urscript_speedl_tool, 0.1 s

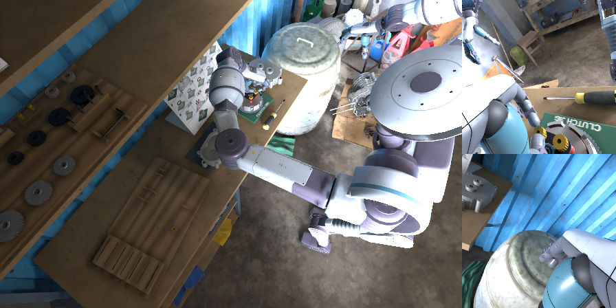R 560 1033 1072, 1 100 0, -68 0 73, 119, tips 21 -14 152, 30 130 154, 6 130 155. L 66 1086 868, 1 100 2, -99 2 -14, 4, tips 24 -41 133, 27 -76 135, 9 -55 84. Base. Camera 1185, -5 90 43, 100 5 0

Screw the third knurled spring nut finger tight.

speedl(in_tool([0.000, 0.000, 0.000, 0.00, 0.00, 0.00]), a=5) # right
rq_move(0) # right
set_thumb([0.000, 0.000, 0.000]) # right
set_index([0.000, 0.000, 0.000]) # right
set_middle([0.000, 0.000, 0.000]) # right
speedl(in_tool([0.000, 0.000, 0.000, -0.02, -0.02, 1.98]), a=5) # left
rq_move(255) # left
set_thumb([0.000, 0.000, 0.000]) # left
set_index([0.000, 0.000, 0.000]) # left
set_middle([0.000, 0.000, 0.000]) # left
set_base([0.000, 0.000, 0.00])
